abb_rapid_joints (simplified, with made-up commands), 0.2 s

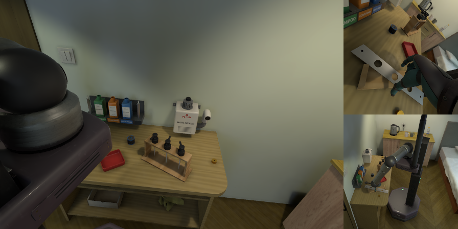R joints -78 85 -24 81 5 48 142, 323 279 40, 0 -2 -100, 20 -98 2, 54, tips 15 -2 124, 15 90 124, 6 43 74, -10 40 66, -22 39 60. Torso joints 790. Base. Camera -127 -327 676, 79 25 -55, 35 -93 8
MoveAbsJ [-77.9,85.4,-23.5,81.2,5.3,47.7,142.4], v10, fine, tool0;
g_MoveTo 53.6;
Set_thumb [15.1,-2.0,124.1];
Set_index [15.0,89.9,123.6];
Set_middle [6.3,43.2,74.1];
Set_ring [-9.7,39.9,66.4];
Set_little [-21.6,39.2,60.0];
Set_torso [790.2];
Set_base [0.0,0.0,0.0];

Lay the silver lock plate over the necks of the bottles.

MoveAbsJ [-77.2,86.0,-23.3,80.4,6.0,47.9,142.9], v20, fine, tool0;
g_MoveTo 45.7;
Set_thumb [15.2,3.2,124.1];
Set_index [15.0,83.9,115.6];
Set_middle [6.6,43.4,74.9];
Set_ring [-10.4,40.7,65.9];
Set_little [-21.4,39.2,60.0];
